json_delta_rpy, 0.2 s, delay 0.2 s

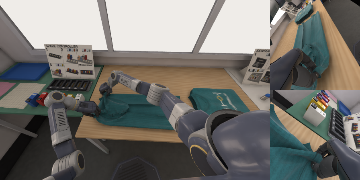R 642 37 822, 0 0 -100, 43 91 0, 1, tips 15 44 121, 18 60 125, 3 60 124, -13 56 122, -27 57 109. L 459 126 868, -1 -8 -100, 13 99 -8, 0, tips 14 -44 122, 16 -59 125, 4 -58 125, -13 -51 121, -28 -53 109. Base. Camera 109 -24 1454, 62 -21 -76, -32 -95 0

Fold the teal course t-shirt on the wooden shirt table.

{"right": {"position": {"x": -1.0, "y": 0.1, "z": 15.1}, "rotation": {"roll": 0.8, "pitch": -0.3, "yaw": -0.9}, "grip": 0.00, "little": {"little_x": -0.1, "little_y": -1.0, "little_z": 0.0}}, "left": {"position": {"x": 0.1, "y": 0.2, "z": 11.1}, "rotation": {"roll": -0.6, "pitch": 0.2, "yaw": 0.0}}}
